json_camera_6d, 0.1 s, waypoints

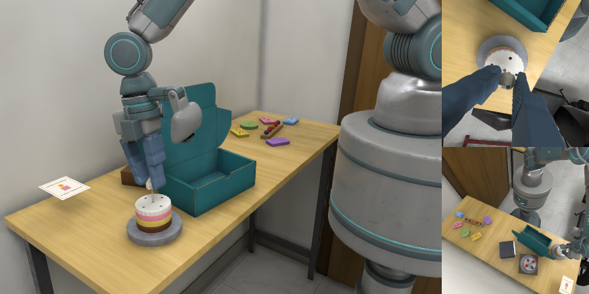R -129 69 675, 14 95 28, 86 3 -51, 22. Camera 434, 1 -93 -37
{"arm": {"position": [-0.129, 0.069, 0.675], "rotation": [0.495, -0.314, 0.810, 0.858, 0.027, -0.513], "gripper": 0.022}}

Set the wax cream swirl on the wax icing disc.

{"arm": {"position": [-0.128, 0.083, 0.680], "rotation": [0.495, -0.311, 0.811, 0.859, 0.034, -0.511], "gripper": 0.016}}
